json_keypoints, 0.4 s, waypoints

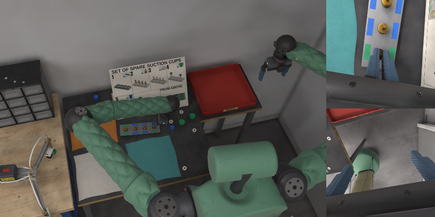R 599 -434 1269, 0 0 -100, 0 -100 0, 110. L 690 118 902, 8 39 -92, 98 -21 0, 7. Base. Camera -329 409 2602, 54 -18 -82, -26 -96 4
{"right": {"points": [599.6, -433.8, 1389.3, 599.4, -368.6, 1269.4, 599.4, -498.6, 1269.2]}, "left": {"points": [680.7, 71.1, 1012.7, 703.3, 114.8, 902.4, 677.2, 120.5, 902.5]}, "base": [0.0, 0.0, 0.000]}

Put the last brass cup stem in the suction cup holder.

{"right": {"points": [599.9, -434.0, 1389.1, 599.5, -368.7, 1269.2, 599.5, -498.7, 1269.0]}, "left": {"points": [679.6, 71.4, 1010.4, 699.0, 115.0, 899.8, 678.9, 119.3, 899.9]}, "base": [0.2, 0.1, 0.000]}
